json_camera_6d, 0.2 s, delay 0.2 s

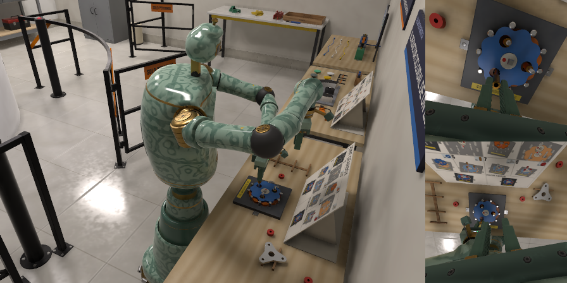R 306 8 1155, -3 84 55, -15 54 -83, 22. L 208 152 1390, -3 83 55, -36 51 -78, 14. Base. Camera 968, 4 -84 -54
{"right": {"position": [0.306, 0.008, 1.155], "rotation": [0.989, 0.107, -0.105, -0.146, 0.537, -0.831], "gripper": 0.022}, "left": {"position": [0.208, 0.152, 1.390], "rotation": [0.933, 0.222, -0.284, -0.360, 0.507, -0.783], "gripper": 0.014}, "base": [0.000, 0.000, 0.000]}

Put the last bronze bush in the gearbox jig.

{"right": {"position": [0.306, 0.008, 1.155], "rotation": [0.989, 0.107, -0.105, -0.146, 0.537, -0.831], "gripper": 0.022}, "left": {"position": [0.207, 0.169, 1.400], "rotation": [0.932, 0.222, -0.285, -0.360, 0.507, -0.783], "gripper": 0.000}, "base": [0.000, 0.000, 0.000]}
